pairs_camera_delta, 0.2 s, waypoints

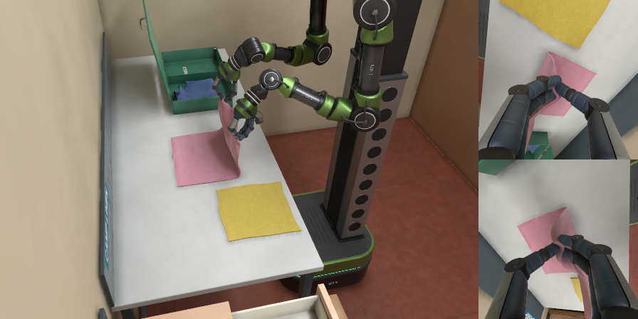R -65 -252 1780, -22 78 59, 97 20 11, 0, tips 0 -5 141, 12 8 144, -12 9 144. L -4 -85 1583, -23 78 59, -81 19 -56, 0, tips 0 3 141, 12 -4 143, -12 -7 144. Base. Camera 1953, 1 -76 -65

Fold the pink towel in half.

R: position x=-1 y=+1 z=+0 rotation rx=+0.0 ry=+0.2 rz=-0.2 thumb thumb_x=+0 thumb_y=+21 thumb_z=-13 index index_x=+0 index_y=-18 index_z=-9 middle middle_x=+0 middle_y=-18 middle_z=-9 | L: position x=-2 y=+1 z=+0 rotation rx=+0.0 ry=+0.2 rz=-0.2 thumb thumb_x=+0 thumb_y=-22 thumb_z=-15 index index_x=+0 index_y=+17 index_z=-9 middle middle_x=+0 middle_y=+20 middle_z=-11 | base forward=+0 left=+0 turn_left=+0.0
